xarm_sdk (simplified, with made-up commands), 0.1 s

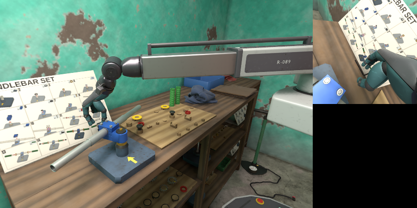R 502 723 105, -9 -12 -99, 75 65 -14, 36, tips 15 22 122, 24 73 123, 6 73 123, -8 32 78, -18 32 70. Base. Camera -169 892 433, 78 -52 -36, -55 -83 2
arm.set_servo_cartesian([501.9, 723.2, 104.8, -171.7, 1.7, 131.2])
arm.set_gripper_position(329)
arm.move_thumb(15.2, 22.0, 122.1)
arm.move_index(23.6, 73.1, 123.0)
arm.move_middle(6.3, 72.9, 122.8)
arm.move_ring(-8.3, 31.8, 77.8)
arm.move_little(-18.2, 32.1, 70.0)
base.move(0.0, 0.0, 0.0)

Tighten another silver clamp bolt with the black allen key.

arm.set_servo_cartesian([513.3, 732.0, 84.1, -173.8, 1.3, 121.9])
arm.move_thumb(15.3, 22.1, 122.1)
arm.move_middle(6.4, 72.9, 122.7)
arm.move_ring(-8.3, 31.6, 77.1)
arm.move_little(-17.9, 32.2, 70.2)
